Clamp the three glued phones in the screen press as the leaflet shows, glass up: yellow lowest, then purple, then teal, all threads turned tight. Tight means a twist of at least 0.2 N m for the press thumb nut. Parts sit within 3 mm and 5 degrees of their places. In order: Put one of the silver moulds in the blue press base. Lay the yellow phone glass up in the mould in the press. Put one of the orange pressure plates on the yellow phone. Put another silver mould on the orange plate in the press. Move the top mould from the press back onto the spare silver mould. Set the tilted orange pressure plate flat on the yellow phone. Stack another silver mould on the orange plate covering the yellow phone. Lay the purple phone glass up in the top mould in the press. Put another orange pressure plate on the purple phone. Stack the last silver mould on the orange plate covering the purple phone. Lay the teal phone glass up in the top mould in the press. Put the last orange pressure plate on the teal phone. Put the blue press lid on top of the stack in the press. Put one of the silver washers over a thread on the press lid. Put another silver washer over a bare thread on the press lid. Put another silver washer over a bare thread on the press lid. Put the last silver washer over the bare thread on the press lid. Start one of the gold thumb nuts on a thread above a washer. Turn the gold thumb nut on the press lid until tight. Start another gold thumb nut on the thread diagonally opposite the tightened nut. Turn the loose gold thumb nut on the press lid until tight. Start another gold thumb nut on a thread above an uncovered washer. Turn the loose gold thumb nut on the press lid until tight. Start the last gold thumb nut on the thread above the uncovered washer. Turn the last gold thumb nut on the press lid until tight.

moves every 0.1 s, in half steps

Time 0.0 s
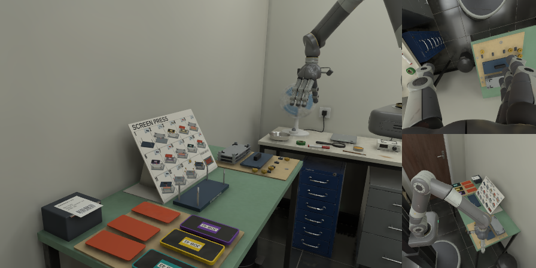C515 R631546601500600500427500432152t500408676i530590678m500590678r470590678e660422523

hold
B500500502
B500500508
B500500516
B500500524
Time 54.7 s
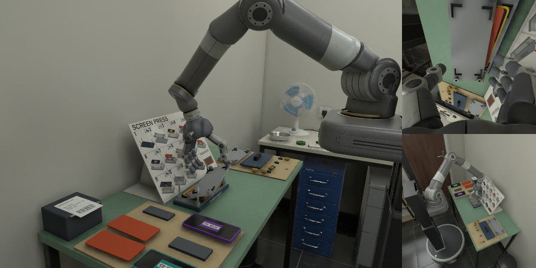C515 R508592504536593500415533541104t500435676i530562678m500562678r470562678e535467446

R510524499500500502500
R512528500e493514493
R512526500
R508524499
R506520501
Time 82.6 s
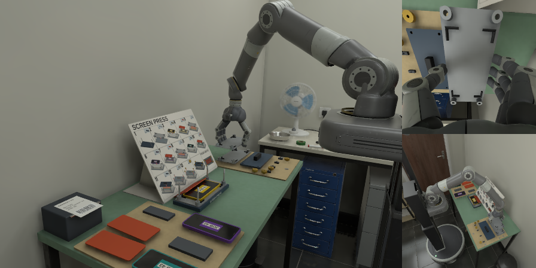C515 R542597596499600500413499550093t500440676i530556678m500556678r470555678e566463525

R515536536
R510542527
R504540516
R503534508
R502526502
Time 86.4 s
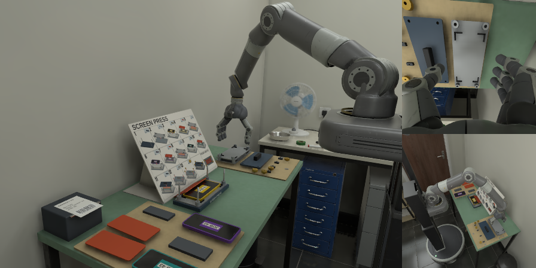C515 R544593600498600501413498550115t500430676i530568678m500568678r470568678e567464526

R473470423
R464484408500500500500e479454440
R464494404500500502500e479460440
R465500402
R466500404500500500500t500499500
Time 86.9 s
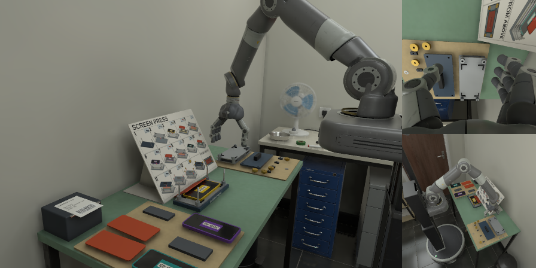C515 R534590574497600501413497550119t500428676i530570678m500570678r470570678e563451511

R466500404500500500500
R465500402500502502500
R465500402
R465500402500500502500
R463500402
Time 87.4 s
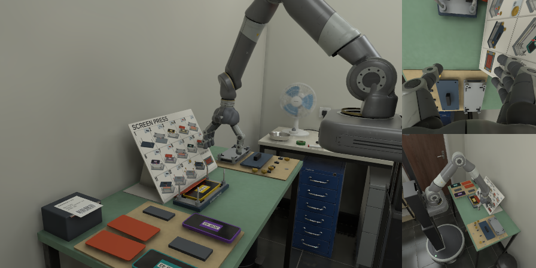C515 R524590546495600503414494551119t500428676i530570678m500570678r470570678e560443495

R466500404500500502500
R466500404
R466500404500500502500
R466500404502500502500
R465504402
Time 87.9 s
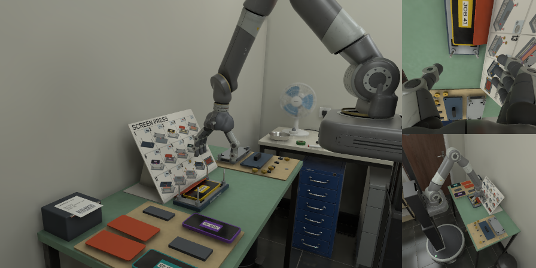C515 R515590519493600504414492551119t500428676i530570678m500570678r470570678e558439479

R465508402500500502500e483500436
R466514406e481506440
R469528414
R473540425
R483544452
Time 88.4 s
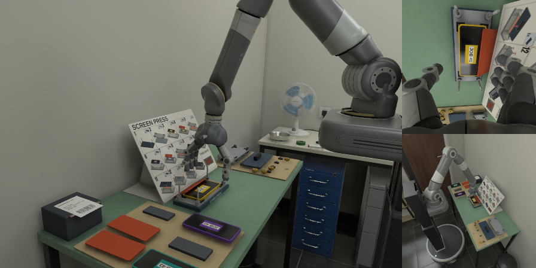C515 R507597497493600504414491551119t500427676i530570678m500570678r470570678e552442464

R491538479
R497522494
hold
hold
hold
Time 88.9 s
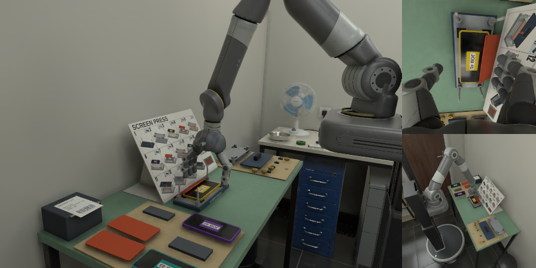C515 R505602494492600504414491551119t500427676i530570678m500570678r470570678e548446464

R500500502
hold
hold
R500518500
R502534500
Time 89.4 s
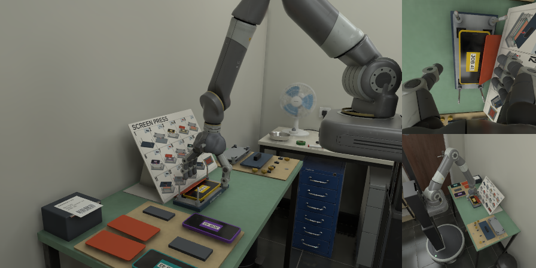C515 R506605494492600504414491551119t500427676i530570678m500570678r470570678e547447465

R502538500
R502532498
R504524497
R504516497
R504512499
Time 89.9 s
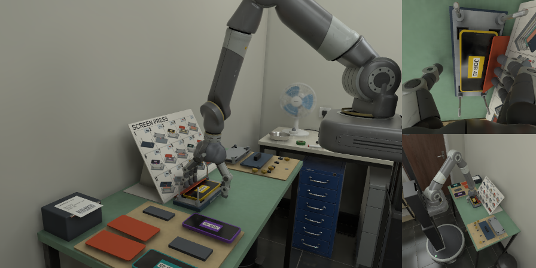C515 R506612494493600504414491551119t500427676i530570678m500570678r470570678e543452469

R504510497
hold
R502500500
R504498499
R506498497500500500500
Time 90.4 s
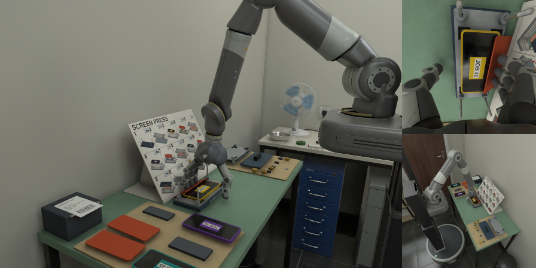C515 R507613494492600504414491551120t500428676i530570678m500570678r470570678e543452469

R507496495
R507494495
R506496497
R506498497
R506498497
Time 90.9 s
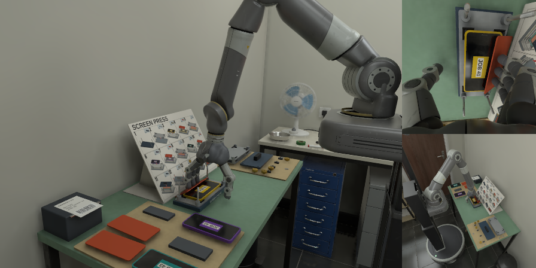C515 R508612492492600504414491551120t500427676i530571678m500571678r470571678e544451469

R508498497
R509500495
R513500494
R515500492
R517502489
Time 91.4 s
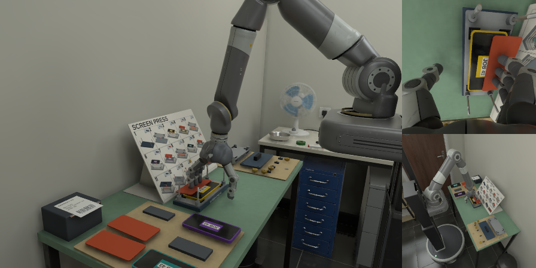C515 R512611491492600505414490551121t500427676i530571678m500571678r470571678e546449469

R518502487i500499500
R519502489
R513502492m500498500
R507502495
R504502497i500498500
